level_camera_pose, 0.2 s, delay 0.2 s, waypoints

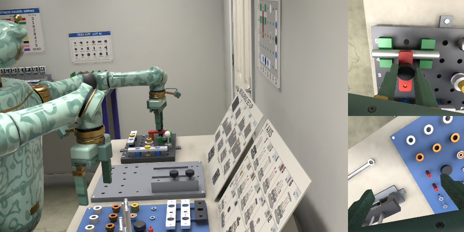R -210 432 947, -1 100 0, 30 0 95, 110. L -93 536 1778, 0 100 0, -22 0 -98, 26. Base. Camera 599, -2 27 96, 100 6 0
R447608487499600500530500595110 L477634694500600500478500402026 B500500500

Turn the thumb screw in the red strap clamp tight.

R447608486500600500530500595110 L477633694500600500478500402042
